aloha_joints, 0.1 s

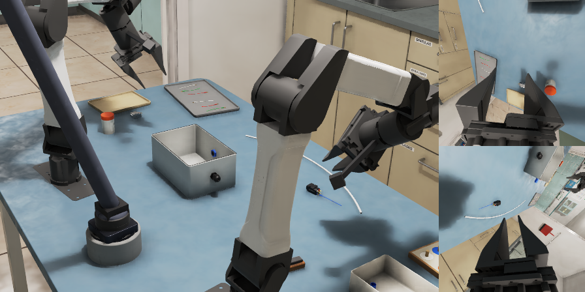R joints -4 8 104 57 36 -21, 371 -195 139, 17 79 -58, -46 59 67, 24. L joints -27 -11 110 60 72 50, 341 351 162, 43 -12 -89, -86 25 -45, 59. Camera -481 -844 694, 59 67 -45, 76 -65 1
[-0.474, -0.188, 1.921, 1.055, 1.265, 0.866, 0.79, -0.074, 0.138, 1.811, 0.998, 0.637, -0.369, 0.32]

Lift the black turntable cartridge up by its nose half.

[-0.356, -0.122, 1.854, 1.051, 1.266, 0.745, 0.79, -0.073, 0.139, 1.808, 0.998, 0.637, -0.369, 0.32]
